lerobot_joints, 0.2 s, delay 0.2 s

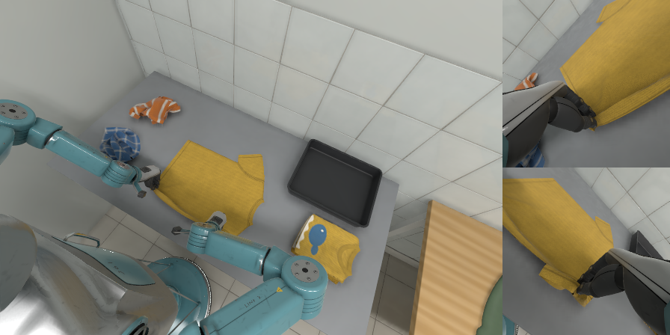R joints 76 41 -114 127 28 -76 103, 347 -142 848, -18 0 -98, 98 0 -18, 0, tips 14 40 126, 22 51 126, 4 50 126. L joints 80 41 -121 114 28 -61 101, 396 176 807, -18 0 -98, -98 0 18, 0, tips 16 -38 126, 22 -51 126, 5 -48 124. Torso joints 353. Base. Camera 207 -290 1692, 45 16 -88, 45 -89 7
{"right_j1.pos": 76.2, "right_j2.pos": 40.6, "right_j3.pos": -113.9, "right_j4.pos": 127.2, "right_j5.pos": 27.8, "right_j6.pos": -76.4, "right_j7.pos": 102.9, "right_grip.pos": 0, "right_thumb_x.pos": 14.4, "right_thumb_y.pos": 40.4, "right_thumb_z.pos": 125.5, "right_index_x.pos": 21.8, "right_index_y.pos": 50.5, "right_index_z.pos": 125.7, "right_middle_x.pos": 3.8, "right_middle_y.pos": 49.6, "right_middle_z.pos": 125.7, "left_j1.pos": 80.2, "left_j2.pos": 40.7, "left_j3.pos": -121.5, "left_j4.pos": 113.8, "left_j5.pos": 28.3, "left_j6.pos": -60.6, "left_j7.pos": 100.7, "left_grip.pos": 0, "left_thumb_x.pos": 15.6, "left_thumb_y.pos": -38.1, "left_thumb_z.pos": 125.6, "left_index_x.pos": 21.7, "left_index_y.pos": -51.5, "left_index_z.pos": 126.0, "left_middle_x.pos": 4.5, "left_middle_y.pos": -47.5, "left_middle_z.pos": 124.2, "t1.pos": 353.0, "forward.pos": 0.0, "left.pos": 0.0, "turn_left.pos": 0.0}

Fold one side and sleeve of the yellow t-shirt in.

{"right_j1.pos": 82.0, "right_j2.pos": 40.5, "right_j3.pos": -110.4, "right_j4.pos": 121.6, "right_j5.pos": 43.2, "right_j6.pos": -71.7, "right_j7.pos": 93.9, "right_grip.pos": 0, "right_thumb_x.pos": 20.4, "right_thumb_y.pos": 82.3, "right_thumb_z.pos": 102.2, "right_index_x.pos": 17.7, "right_index_y.pos": 23.1, "right_index_z.pos": 110.9, "right_middle_x.pos": 4.8, "right_middle_y.pos": 36.1, "right_middle_z.pos": 117.0, "left_j1.pos": 83.7, "left_j2.pos": 39.6, "left_j3.pos": -121.2, "left_j4.pos": 109.8, "left_j5.pos": 41.0, "left_j6.pos": -56.7, "left_j7.pos": 93.0, "left_grip.pos": 0, "left_thumb_x.pos": 20.5, "left_thumb_y.pos": -80.5, "left_thumb_z.pos": 101.9, "left_index_x.pos": 17.9, "left_index_y.pos": -22.8, "left_index_z.pos": 110.8, "left_middle_x.pos": 5.1, "left_middle_y.pos": -36.6, "left_middle_z.pos": 118.0, "t1.pos": 353.2, "forward.pos": 0.0, "left.pos": 0.0, "turn_left.pos": 0.0}
